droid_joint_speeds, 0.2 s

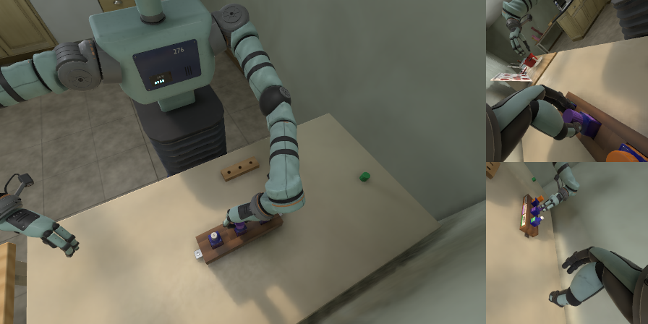R joints 0 91 6 112 112 -44 -22, 467 -391 207, 38 -4 -92, 66 71 24, 45, tips 13 10 105, 21 67 105, 5 68 105. L joints 78 15 -43 40 123 -101 -44, 565 -7 107, 0 0 -100, 30 96 0, 23, tips 14 -21 104, 21 -56 105, 5 -58 105. Torso joints 284. Base. Camera 750 -101 724, -48 26 -83, 46 89 1

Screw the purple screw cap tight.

[-0.01, -0.01, 0.01, -0.01, 0.01, -0.01, -0.02, 0.44, 0.000, 0.000, 0.000, 0.000, 0.000, 0.000, 0.000, 0.000, 0.000, -0.47, 0.62, -0.28, 1.61, -1.11, 1.37, 1.91, 0.60, -0.002, 0.020, 0.000, 0.000, -0.021, 0.000, 0.000, -0.011, 0.000, 0.000, 0.000, 0.000, 0.00]
